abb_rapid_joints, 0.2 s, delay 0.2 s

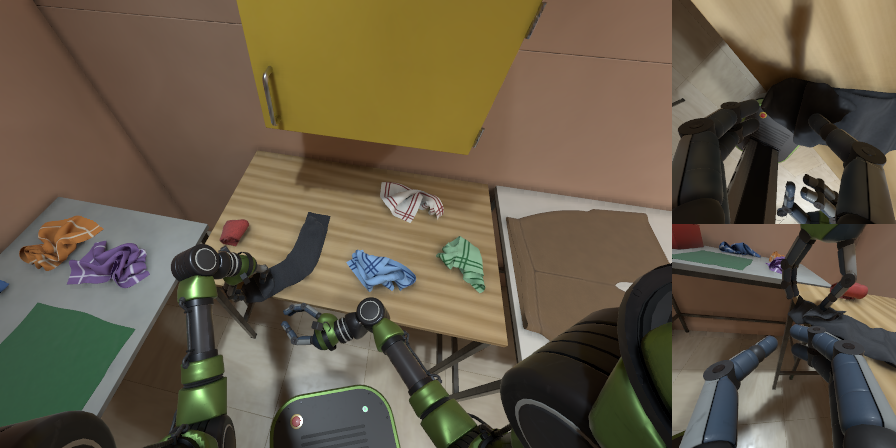R joints -18 -17 95 72 -80 -13, 367 80 800, 48 85 -21, 87 -42 26, 14, tips 0 -16 145, 12 15 147, -12 15 147. L joints 4 -2 110 36 -89 119, 473 182 810, 0 -1 -100, 47 -89 1, 54, tips 0 37 145, 12 -35 146, -12 -35 146. Torso joints 600. Base. Head -9 54. Camera 104 -11 1595, 57 -9 -81, -15 -99 0
T_ROB_R: MoveAbsJ [-18.4,-17.0,95.2,72.5,-80.1,-13.0], vmax, fine, tool0;
T_ROB_R: g_MoveTo 13.8;
T_ROB_R: Set_thumb [0.0,-15.8,145.4];
T_ROB_R: Set_index [11.5,15.1,146.7];
T_ROB_R: Set_middle [-11.5,15.1,146.8];
T_ROB_L: MoveAbsJ [4.0,-2.4,110.2,36.4,-89.1,119.3], vmax, fine, tool0;
T_ROB_L: g_MoveTo 54.4;
T_ROB_L: Set_thumb [0.0,36.5,145.4];
T_ROB_L: Set_index [11.5,-35.0,146.1];
T_ROB_L: Set_middle [-11.5,-35.0,146.2];
Set_torso [599.7];
Set_base [0.0,0.0,0.0];
Set_head [-8.7,54.5];

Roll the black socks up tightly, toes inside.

T_ROB_R: MoveAbsJ [-18.4,-17.0,95.3,72.5,-80.0,-13.0], vmax, fine, tool0;
T_ROB_R: Set_thumb [0.0,-16.6,146.0];
T_ROB_R: Set_index [11.5,15.2,146.8];
T_ROB_R: Set_middle [-11.5,14.6,146.9];
T_ROB_L: MoveAbsJ [0.5,-0.5,109.4,29.6,-91.7,122.7], vmax, fine, tool0;
T_ROB_L: g_MoveTo 55.0;
T_ROB_L: Set_thumb [0.0,37.0,145.4];
T_ROB_L: Set_index [11.5,-35.5,146.2];
T_ROB_L: Set_middle [-11.5,-35.3,146.1];
Set_base [0.2,0.0,0.0];
Set_head [-8.7,54.4];
